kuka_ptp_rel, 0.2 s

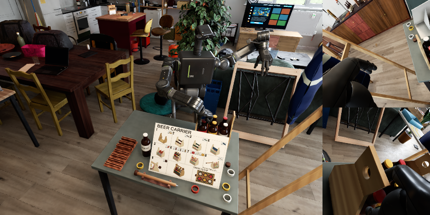R joints 84 15 -74 56 112 -88 -76, 525 -30 171, 0 1 -100, -45 89 0, 38, tips 15 21 124, 23 74 126, 6 74 125, -10 40 63, -21 40 56. L joints 18 119 22 113 114 -79 31, 338 356 459, 0 0 -100, -100 0 0, 96, tips 15 12 123, 24 -105 124, 6 -106 125, -10 -40 66, -21 -39 60. Torso joints 314. Base. Camera 1476 -379 993, -81 5 -59, 6 100 1

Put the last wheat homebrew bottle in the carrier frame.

R: PTP_REL {A1 1.67, A2 -0.07, A3 0.94, A4 0.07, A5 0.46, A6 -1.62, A7 1.31}
R: GRIP(37.7)
R: SET_ring({ring_x 0.1, ring_y -0.2, ring_z 0.9})
R: SET_little({little_x 0.5, little_y -0.5, little_z 1.6})
